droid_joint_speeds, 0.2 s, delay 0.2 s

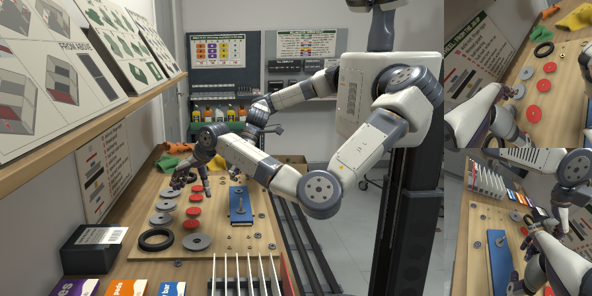R joints 62 37 -81 118 44 -60 38, 465 -9 107, 3 4 -100, 68 73 4, 30, tips 16 16 107, 16 78 107, 7 43 74, -10 40 65, -21 39 59. L joints 46 19 -43 87 43 -73 2, 622 48 104, 0 0 -100, -76 64 0, 96, tips 15 12 123, 21 -106 124, 4 -106 125, -13 -107 122, -28 -104 102. Torso joints 758. Base. Camera 550 966 522, -2 -96 -29, -100 3 -2

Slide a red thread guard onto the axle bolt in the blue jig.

[0.00, 0.74, -0.02, 0.29, 0.18, 0.25, -0.15, 0.68, 0.000, 0.000, 0.000, 0.000, 0.000, 0.000, 0.000, 0.000, 0.000, 0.000, 0.000, 0.000, 0.000, 0.000, 0.000, -0.03, -0.03, -0.02, -0.09, -0.03, 0.09, -0.03, 0.00, 0.000, 0.000, 0.000, 0.000, 0.000, 0.000, 0.000, 0.000, 0.000, 0.000, 0.000, 0.000, 0.000, 0.000, 0.000, -0.008, 0.000, 0.000, 0.00]
